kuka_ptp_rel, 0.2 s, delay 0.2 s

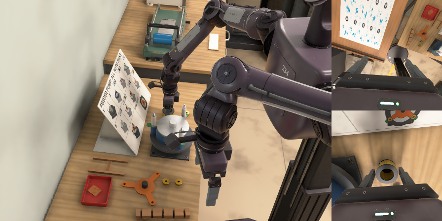R joints 60 67 -115 71 -36 4 -66, 360 -507 35, 0 0 -100, -25 -97 0, 68. L joints 161 48 -142 112 -84 41 135, 415 297 541, 0 0 -100, 0 -100 0, 110. Torso joints 923. Base. Camera 611 836 1245, -13 -74 -66, -99 14 4

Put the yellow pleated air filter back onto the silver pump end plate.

R: PTP_REL {A1 0.03, A2 -0.10, A3 0.03, A4 -0.14, A5 -0.11, A6 0.11, A7 0.02}
R: GRIP(60.0)
